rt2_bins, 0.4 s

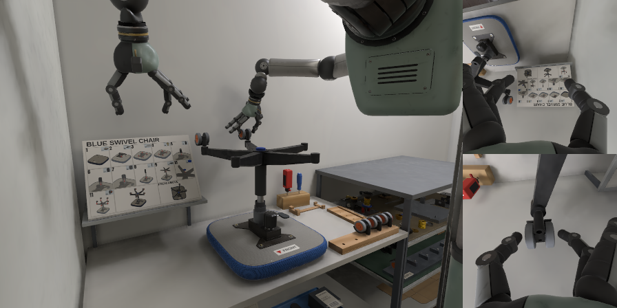R 708 -354 472, 40 -16 -90, 41 91 1, 60, tips 0 -40 145, 23 103 129, 0 38 146, -23 102 129. L 537 324 580, 28 -23 -93, 60 80 -2, 86, tips 0 52 145, 23 -103 129, 0 -51 147, -23 -103 129. Base. Camera -3 666 568, 61 -77 -17, -78 -62 -2

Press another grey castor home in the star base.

0 118 124 139 133 126 129 133 128 128 128 128 128 128 128 128 128 128 128 128 128 128 128 128 128 128 83 128 128 128 128 128 128 128 128 128 128 128 128 128 128 128
